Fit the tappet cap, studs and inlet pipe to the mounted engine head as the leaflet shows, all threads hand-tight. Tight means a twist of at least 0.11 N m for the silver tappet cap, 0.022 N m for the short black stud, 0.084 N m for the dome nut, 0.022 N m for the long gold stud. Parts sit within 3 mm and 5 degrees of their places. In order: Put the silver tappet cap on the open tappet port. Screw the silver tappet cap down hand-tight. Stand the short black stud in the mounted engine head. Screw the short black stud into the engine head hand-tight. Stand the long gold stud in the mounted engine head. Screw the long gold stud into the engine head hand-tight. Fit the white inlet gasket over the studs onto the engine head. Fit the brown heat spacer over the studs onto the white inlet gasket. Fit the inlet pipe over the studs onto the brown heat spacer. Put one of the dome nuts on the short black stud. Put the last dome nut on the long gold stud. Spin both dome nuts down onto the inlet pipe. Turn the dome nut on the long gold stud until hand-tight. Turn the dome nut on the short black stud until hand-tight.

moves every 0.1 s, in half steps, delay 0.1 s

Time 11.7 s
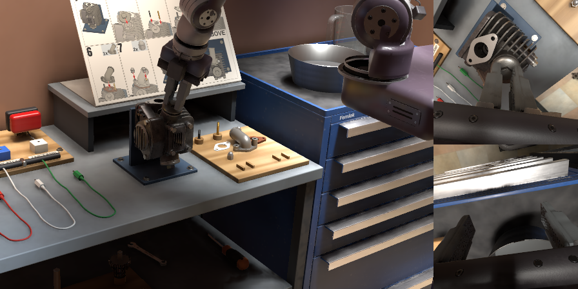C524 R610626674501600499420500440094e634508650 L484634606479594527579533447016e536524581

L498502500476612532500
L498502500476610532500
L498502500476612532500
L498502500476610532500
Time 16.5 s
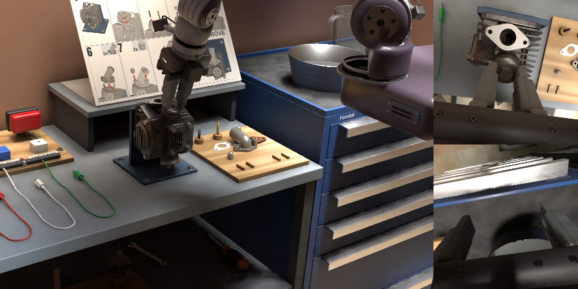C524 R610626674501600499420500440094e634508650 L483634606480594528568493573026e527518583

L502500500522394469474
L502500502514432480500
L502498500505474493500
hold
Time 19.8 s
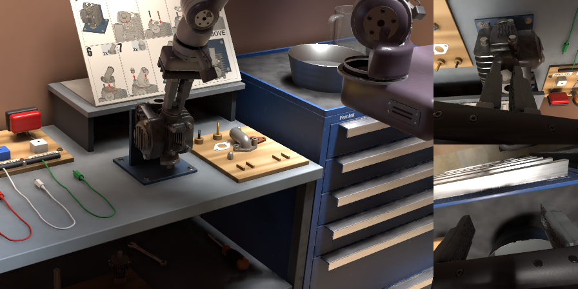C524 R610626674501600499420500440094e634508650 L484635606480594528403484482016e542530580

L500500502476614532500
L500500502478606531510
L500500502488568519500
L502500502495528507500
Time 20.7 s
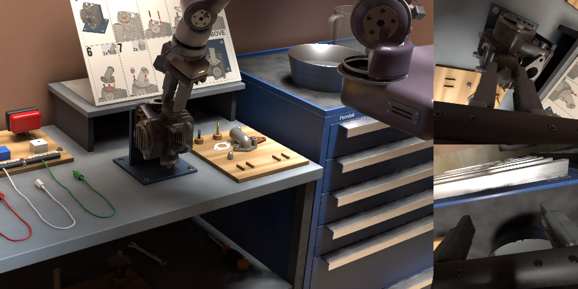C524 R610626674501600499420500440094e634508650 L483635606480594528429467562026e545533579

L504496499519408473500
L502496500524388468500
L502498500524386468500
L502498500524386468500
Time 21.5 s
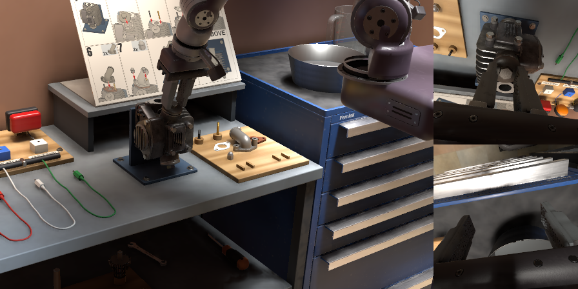C524 R610626674501600499420500440094e634508650 L484634606479594527431506428026e539527581

L502498500523386466500
L502498500523388466500
L502498500524388468500
L502498500524388468500
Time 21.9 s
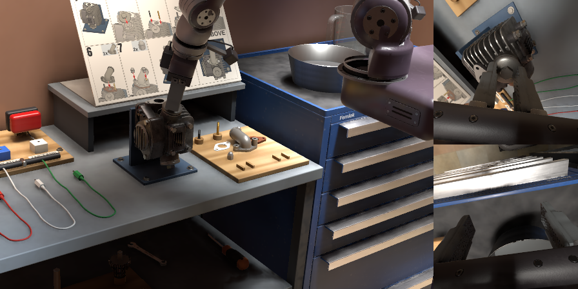C524 R610626674501600499420500440094e634508650 L483634606480594527509529405026e535523582

L502498500524388468500
L504498499524386468500
L504498499524386468500
L502498500524386468500
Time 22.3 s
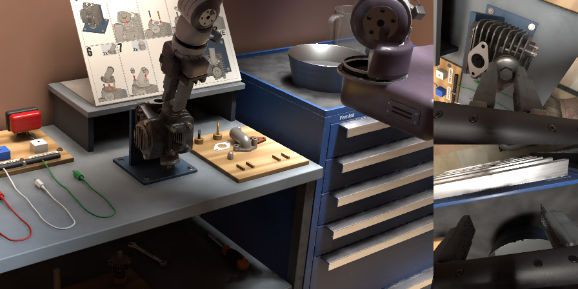C524 R610626674501600499420500440094e634508650 L484634606480594527581531450026e531521582

L502498500524388468500
L502498500524388468500
L502498500524388468500
L502496500524386468500
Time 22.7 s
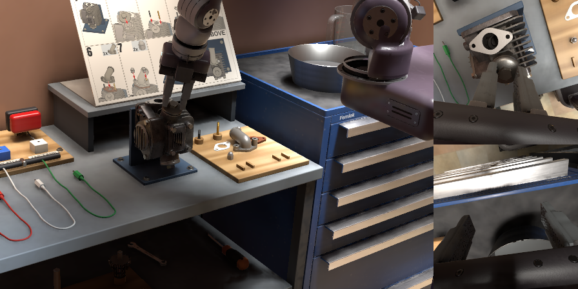C524 R610626674501600499420500440094e634508650 L484634606480594527595511530026e528519583

L502496500524386468500
L502500500524388468500
L502502500522394470474
L502500500514432480500
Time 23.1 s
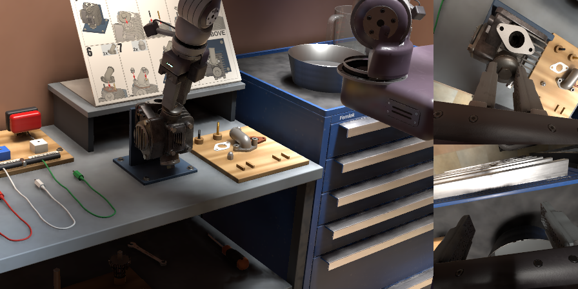C524 R610626674501600499420500440094e634508650 L483635606480594528542482589025e525518583

L502498502505474493500
hold
L502498502498508502500
L502498502491548514500
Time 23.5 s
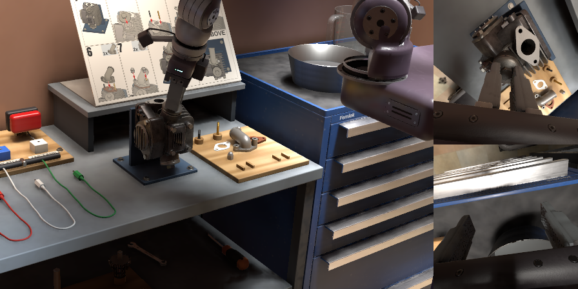C524 R610626674501600499420500440094e634508650 L483635606480594527522477595018e525518583

L502498502481588527500
L502498502478608531500
L502498502476614532500
L502498502476614532500
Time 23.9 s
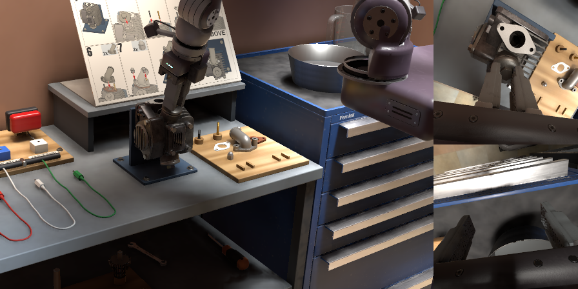C524 R610626674501600499420500440094e634508650 L483635606480594527575497566018e527519583

L502498502476616532500
L502498502478614531500e507506496
L502498502478612531500
L502498502478612531500
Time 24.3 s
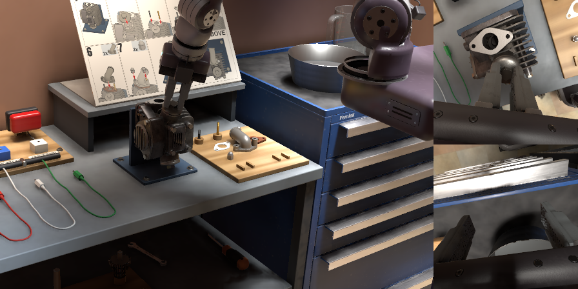C524 R610626674501600499420500440094e634508650 L483635606480594527596524487018e530520583

L502498502476614532500
L502498502476614532500
L502498502477612534500
L502498502477614534500
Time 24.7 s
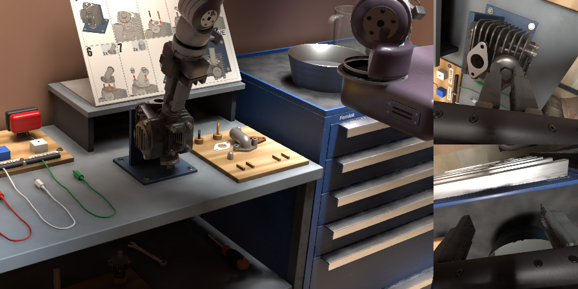C524 R610626674501600499420500440094e634508650 L483635606480594527548534419018e533523582

L500498502476614532500
L500498502476614532500
L500498502476614532500
L500498502477614534500
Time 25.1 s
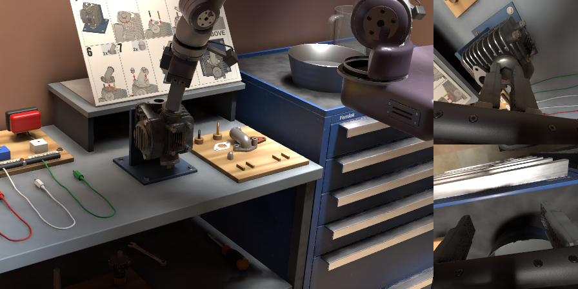C524 R610626674501600499420500440094e634508650 L484635606480594527465519408018e537526581

L500498502480604531500
L500498502488568519500
L500498502493528508500
hold
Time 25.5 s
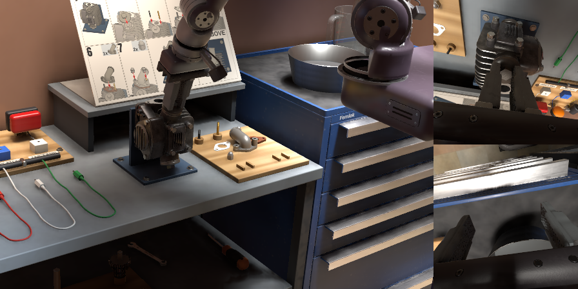C524 R610626674501600499420500440094e634508650 L484635606480594528417499444018e540528581

hold
L500498502493544514500
L500500502483590526500
L502500500476610532500
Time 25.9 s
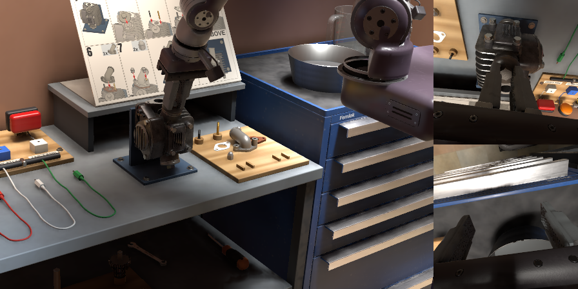C524 R610626674501600499420500440094e634508650 L483635606480594528407491464017e541530580

L502500500476612532500
L500500500476614532500
L500500500478606531510e506508499
L500500500486568521500
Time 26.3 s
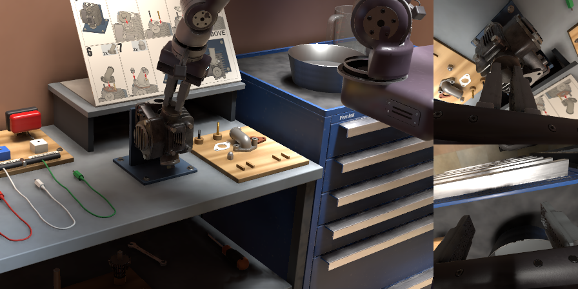C524 R610626674501600499420500440094e634508650 L484635606480594528415469544016e544532580

hold
L502498500498504500500
L504496499502492498500
L504496499510456488500
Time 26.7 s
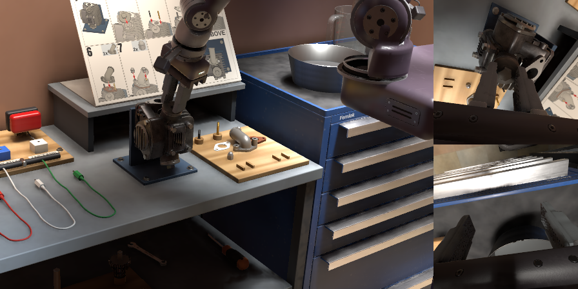C524 R610626674501600499420500440094e634508650 L483635606480594528428467561026e544532580

L502496500518416478500
L502496500522394470500
L502498500524390468500
L502498498524392468500
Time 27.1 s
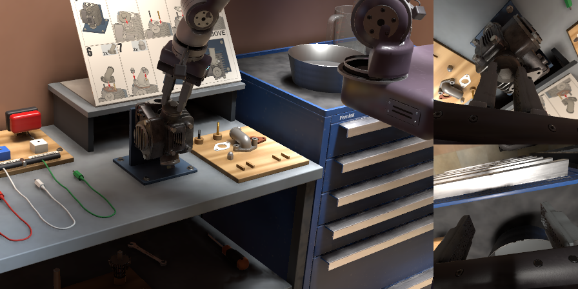C524 R610626674501600499420500440094e634508650 L484635606480594528403477505026e541529580

L502498498522392469500
L502498500522390469500
L502498502522392469500
L502498500524392468500
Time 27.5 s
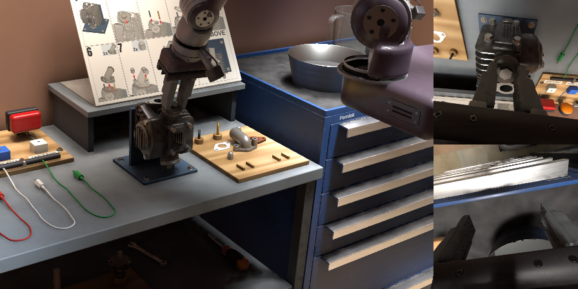C524 R610626674501600499420500440094e634508650 L483635606480594527427504432026e538526581

L502498500524392470500
L502498500522392470500
L504496499522392469500
L502498500524392468500
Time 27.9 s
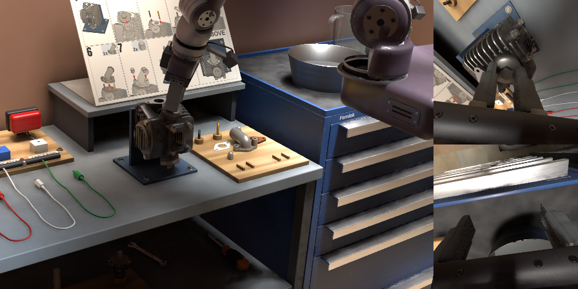C524 R610626674501600499420500440094e634508650 L483635606480594527500527404026e534523582

L502498500524392470500
L502498500522392470500
L502496500522392469500
L502498500524392468500
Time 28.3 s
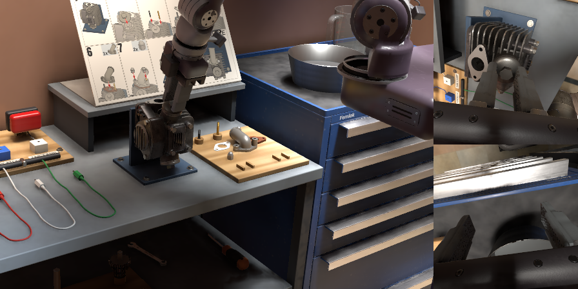C524 R610626674501600499420500440094e634508650 L483635606480594527572533439026e530521583

L502498500524390470500
L502500500522390470500
L502500500520398471474
L502500500514436480500
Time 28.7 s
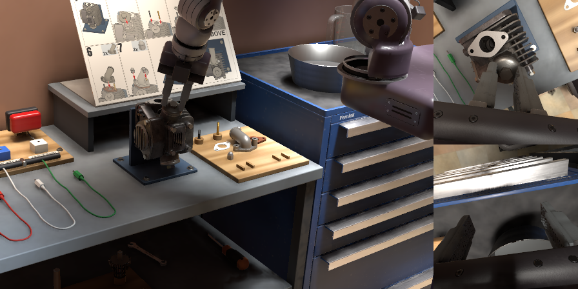C524 R610626674501600499420500440094e634508650 L483635606480594527597517515025e527519583

hold
hold
L502498500498508502500
L502498500491544514500
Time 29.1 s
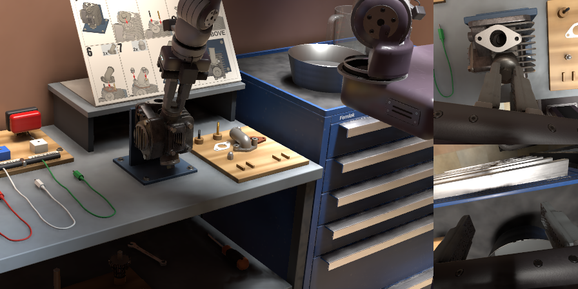C524 R610626674501600499420500440094e634508650 L483635606480594527594510533018e527519583

L502498500483584524500
L502498500478606531500
L502498500478608531500
L502498500476610532500e510506498
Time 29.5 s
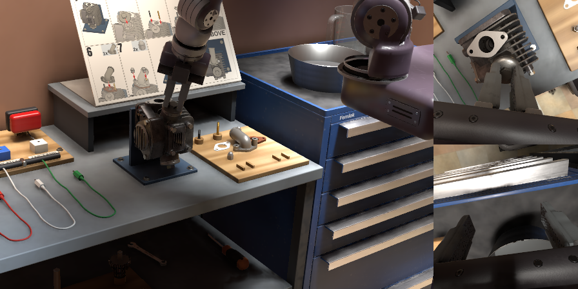C524 R610626674501600499420500440094e634508650 L483635606480594527593527474018e530521583

L502498500476610532500
L500498500478610531500
L500498500478610531500
L500498500476610532500
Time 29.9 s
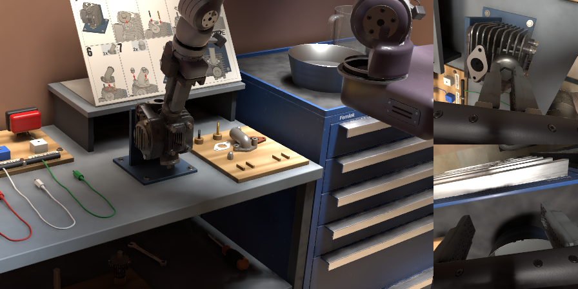C524 R610626674501600499420500440094e634508650 L484635606480594528538533414018e532523582

L500498500476608532500
L500498502478608531500
L500498502478608531500
L500498502478610531500
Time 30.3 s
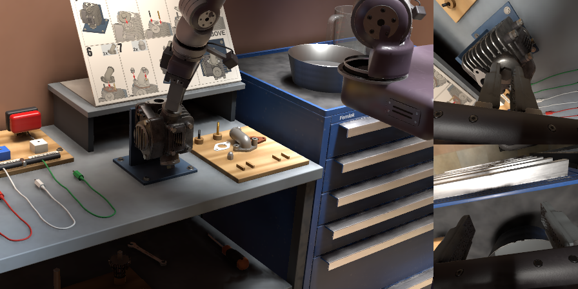C524 R610626674501600499420500440094e634508650 L484635606480594527458517411018e536525581

L500498502478608531500
L500498502478606531500
L500498502480600529500
L500498502488566519500
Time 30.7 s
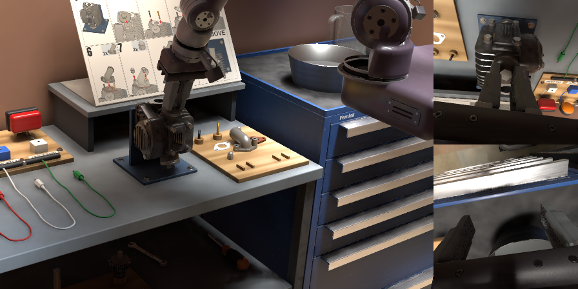C524 R610626674501600499420500440094e634508650 L483635606479594527407489466018e540529581

L500498502495526507500
hold
L500498502500502500500
hold
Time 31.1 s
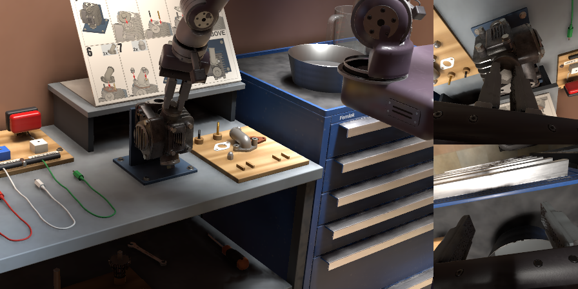C524 R610626674501600499420500440094e634508650 L483635606480594527403483485018e541529580

hold
L500498502500500500510
hold
hold
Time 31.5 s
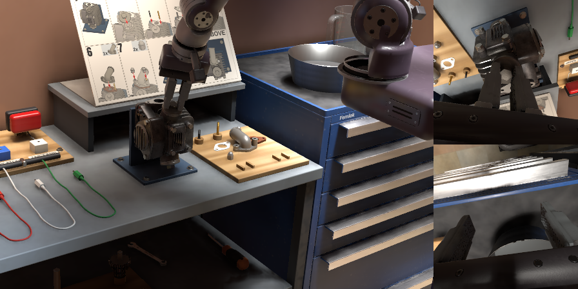C524 R610626674501600499420500440094e634508650 L483635606480594527402483486028e540529581

hold
L503496497
L507484494
L511470493500498498500
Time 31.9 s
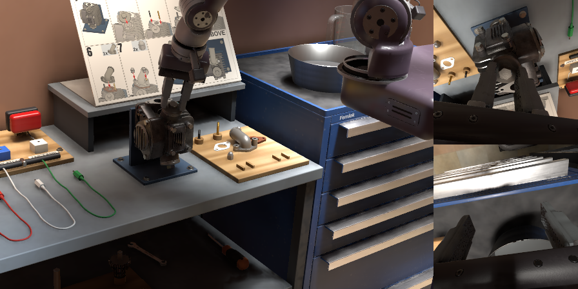C524 R610626674501600499420500440094e634508650 L483635606480594528402484486028e541528580

L516462507495494495500
L523466528492490492497
L528482559486484485500
L529500586481476480500
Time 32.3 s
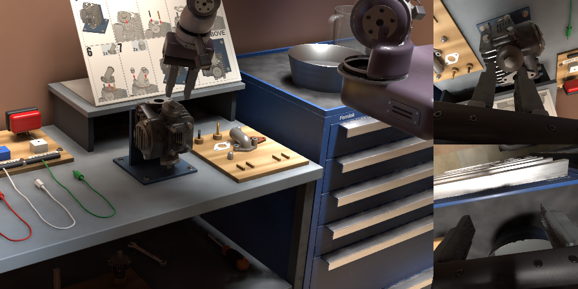C524 R610626674501600499420500440094e634508650 L487628609483596523403487481025e543522584

L529520602478468476500
L528536607481462478497
L527550605486460483500
L525562601489460488500
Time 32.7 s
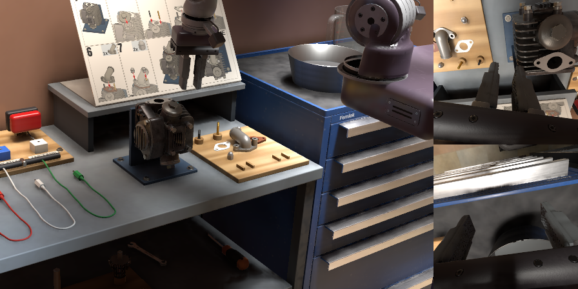C524 R610626674501600499420500440094e634508650 L493633631496600505408498460022e536529602

L522576591494462493500
L519586576497466497500
L512586553500474500500
L507576531502480502497
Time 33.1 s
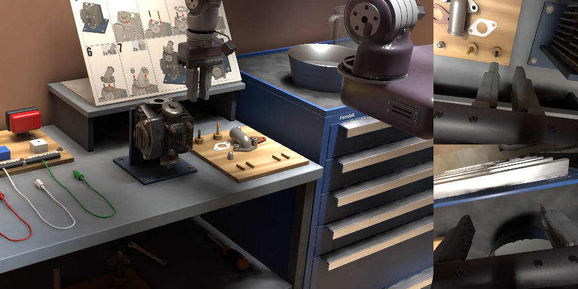C524 R610626674501600499420500440094e634508650 L497650649500600498421499438022e532545617

L505556511504488501497
L502536502
L502516498
hold
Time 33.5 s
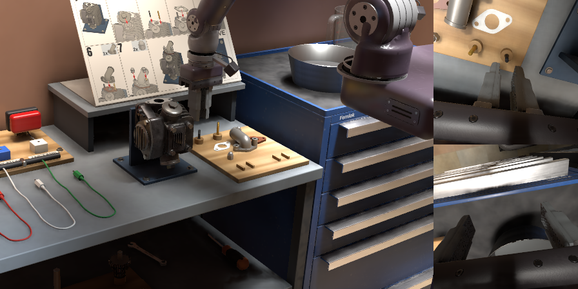C524 R610626674501600499420500440094e634508650 L498661651500600500426500433019e531551619

hold
hold
hold
L502508498
L502520498500500498500
